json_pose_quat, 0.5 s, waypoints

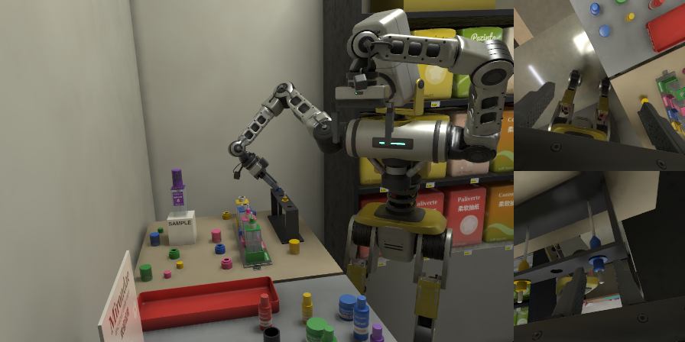R 8 -462 966, -34 59 -73, -87 -50 0, 36. L 404 -10 1237, 0 0 -100, 0 -100 0, 110. Base. Camera 1290 244 1395, -83 -51 -24, -51 86 -5
{"right": {"position": [0.008, -0.462, 0.966], "rotation": [0.185, -0.806, 0.465, 0.317], "gripper": 0.036}, "left": {"position": [0.404, -0.010, 1.237], "rotation": [0.000, 1.000, 0.000, 0.000], "gripper": 0.110}, "base": [0.000, 0.000, 0.000]}

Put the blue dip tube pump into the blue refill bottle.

{"right": {"position": [0.006, -0.458, 0.962], "rotation": [0.184, -0.806, 0.465, 0.316], "gripper": 0.009}}
